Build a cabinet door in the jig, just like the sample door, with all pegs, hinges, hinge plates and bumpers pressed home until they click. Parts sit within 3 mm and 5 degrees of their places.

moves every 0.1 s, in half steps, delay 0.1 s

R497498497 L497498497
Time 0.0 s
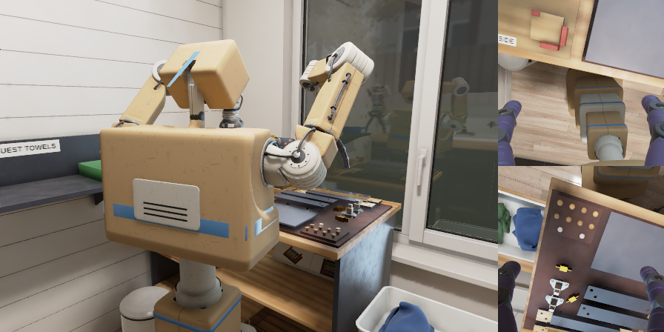C511 R564553524500600500410500544126t500426646i500574647e564481466 L485555560500600500590500456126t500575646i500426647e432483536

R497494497 L497494497
R498484498e506498511 L497486497e504490499
R498472500e509488514 L498472498e504476499
R498460500e511476515 L498460500e502462498
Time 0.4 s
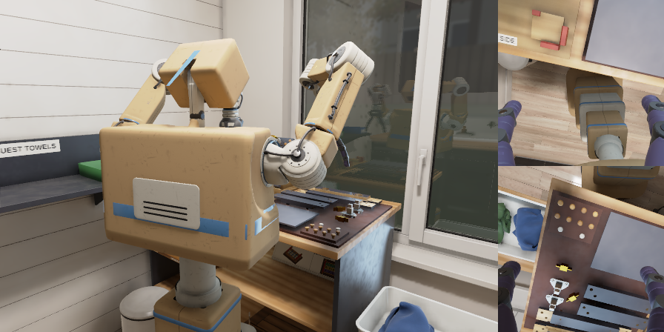C511 R565551523500600500410500544126t500426646i500574647e564480467 L485553560500600500590500456126t500575646i500426647e432482535

R497450497e505468513 L496452499e503456495
R497440497e497462512 L497442497e506452489
R497442497e492458510 L498440498e506452489
R497450497e494458507 L497450497e505456495
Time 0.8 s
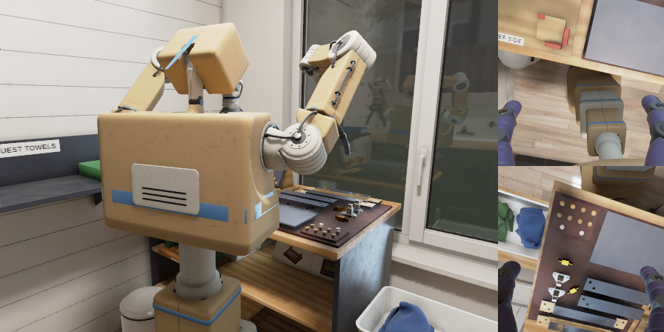C511 R564539523500600500410500544126t500426646i500574647e565471468 L485541560500600500590500456126t500575646i500426647e432470533

R496456499e497458505 L496456499e504458499
R498450500e495456505 L496452499e505456497
R498452498e495456505 L498450498e505456497
R497452497e497456505 L498452498e504456499
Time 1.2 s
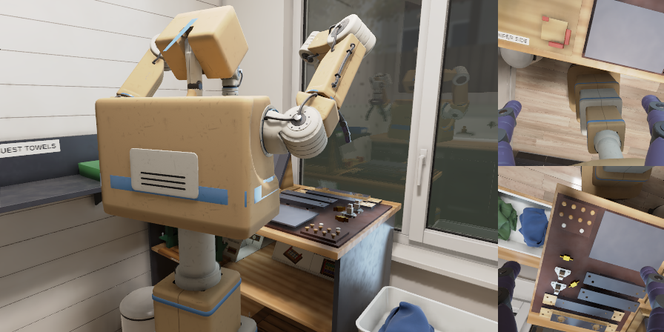C511 R565529524500600500410500544126t500426646i500574647e565462469 L485531560500600500590500456126t500575646i500426647e432460532

R497452497e497456505 L497452497e504456499
R498452500e497456505 L496452499e504456499
R497454497e497458505 L496454499e504458499
R497454497e497458505 L497456497e504458499
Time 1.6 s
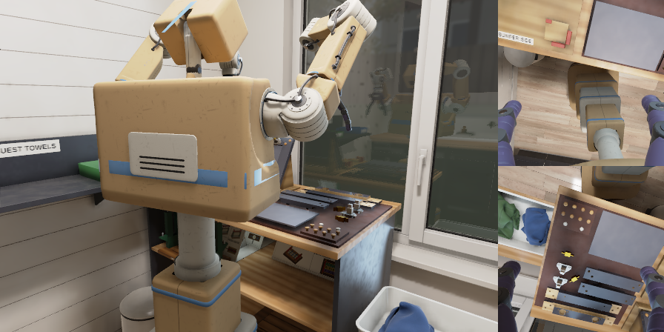C511 R565520524500600500410500544126t500426646i500574647e564453469 L485522560500600500590500456126t500575646i500426647e432450532

R497454497e497458505 L497454497e504458499
R497454497e497458505 L497454497e504458499
R497460497e501462506 L498460498e503460503
R498472500e505468505 L498472498e501466506
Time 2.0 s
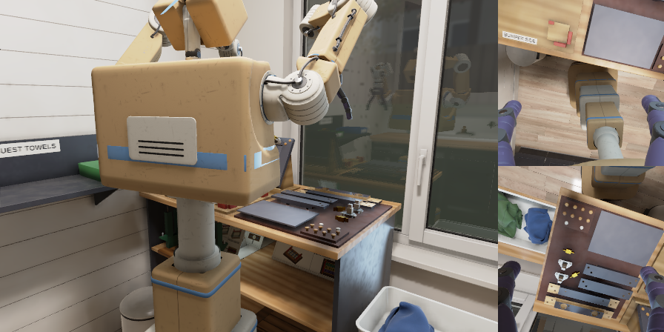C511 R564512523500600500410500544126t500426646i500574647e564444469 L485513560500600500590500456126t500575646i500426647e432441532

R498484500e505482505 L496484499e501480504
hold
hold
hold
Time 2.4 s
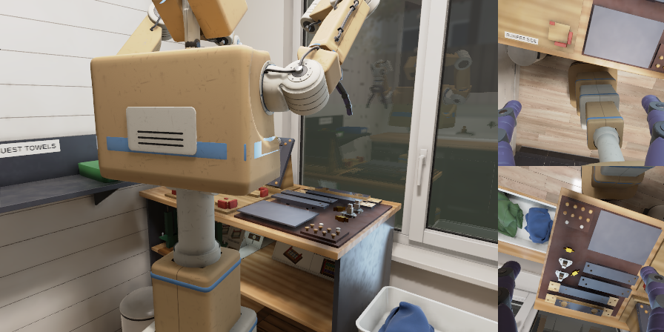C511 R565510524500600500410500544126t500426646i500574647e565441469 L485512560500600500590500456126t500575646i500426647e432438532

hold
hold
B500500498
R497498497 B500500492
B501501483
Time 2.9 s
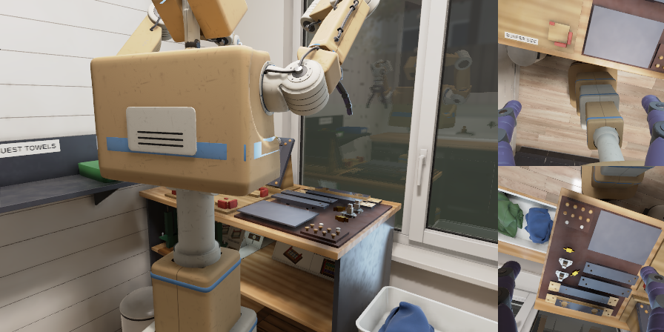C511 R565510523500600500411500545126t500426646i500574647e565441468 L485512560500600500589500455126t500575646i500426647e433438533

B501501475
L498498498 B501501467
B501501460
B502502453
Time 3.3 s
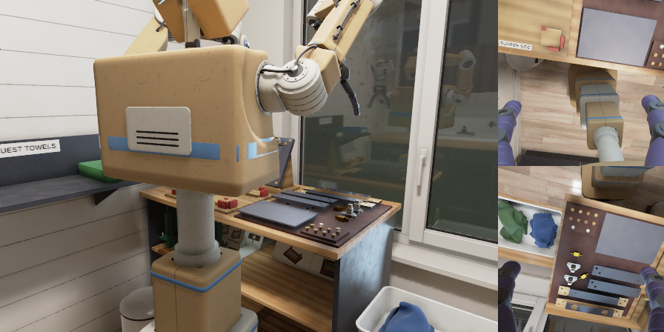C511 R569510516500600500414500551126t500426646i500574647e566441462 L493512559500600500586500449126t500575646i500426647e437438535

B502502445
B502502439
B503502433
B503502428
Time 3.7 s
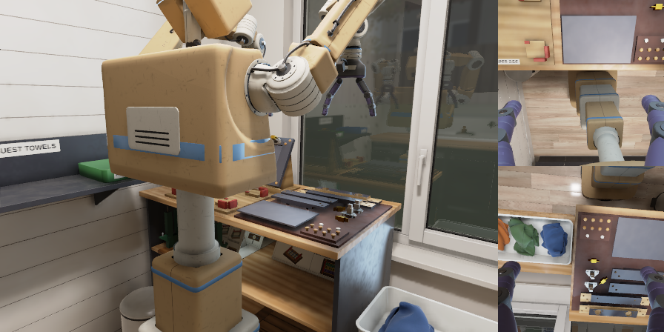C511 R577510497500600500425500566126t500426646i500574647e564441444 L510512553500600500575500434126t500575646i500426647e452438540

B503503422
B503503419
B503503416
B503502414
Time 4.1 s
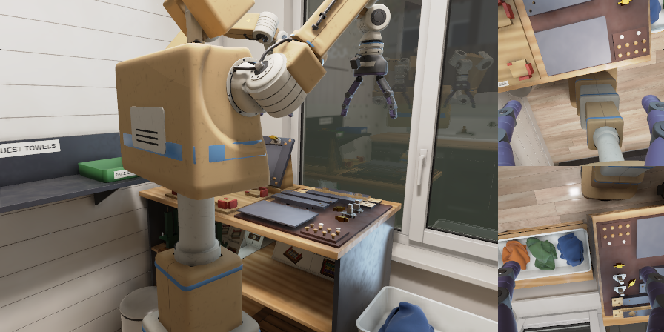C511 R582510476500600500439500580126t500426646i500574647e559441428 L527512544500600500561500420126t500575646i500426647e465438542

B503503412
B504503412
B504503411
B503503412
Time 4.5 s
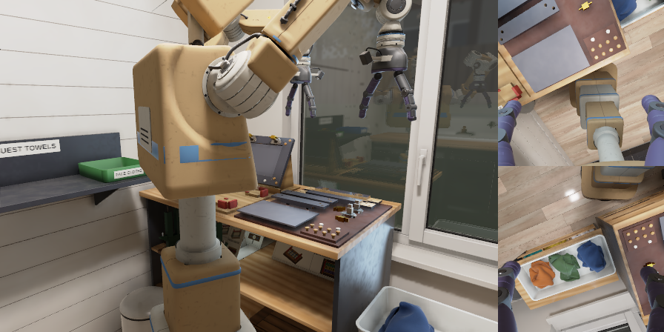C511 R582510444500600500464500593126t500426646i500574647e545441403 L548512525500600500536500407126t500575646i500426647e490438541

B503503413
B503503417
B503502419
B503502423
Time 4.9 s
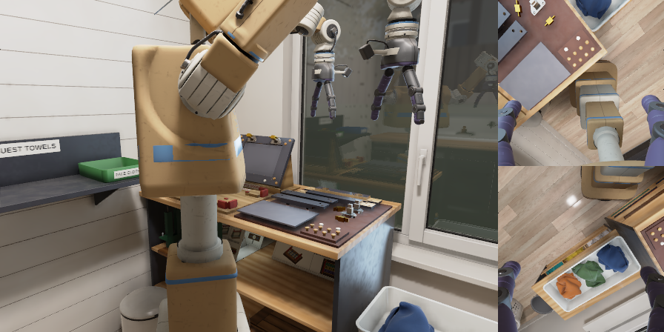C511 R575510421500600500485500599126t500426646i500574647e533441391 L560512508500600500515500401126t500575646i500426647e504438536

B503502428
B503503432
B502502439
B502502444
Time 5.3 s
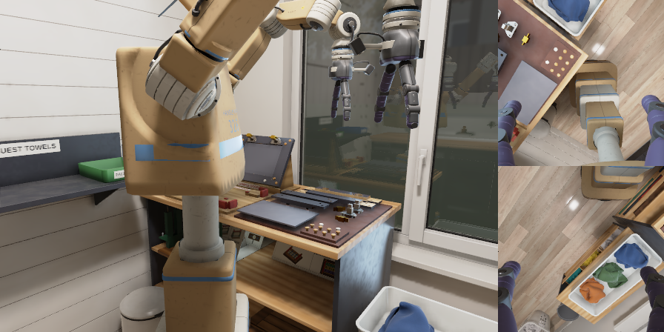C511 R565510401500600500505500600126t500426646i500574647e517441380 L567512489500600500495500400126t500575646i500426647e519438527

B502502452
B501502459
B501501467
B501500475
